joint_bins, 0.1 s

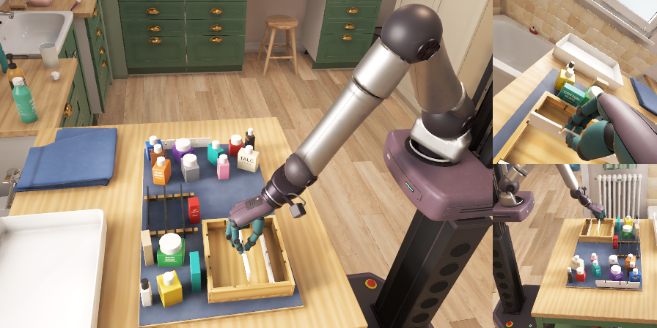R joints -25 47 -16 113 -14 -20 39, 560 114 101, 6 15 -99, 100 -5 6, 0, tips 15 38 124, 24 53 125, 6 54 125, -10 42 56, -22 41 51. Torso joints 811. Base. Camera 707 745 872, -17 -76 -63, -98 17 6

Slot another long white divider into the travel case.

124 130 125 128 132 129 127 0 128 128 128 128 128 128 128 128 128 128 128 128 128 128 128 128 128 128 128
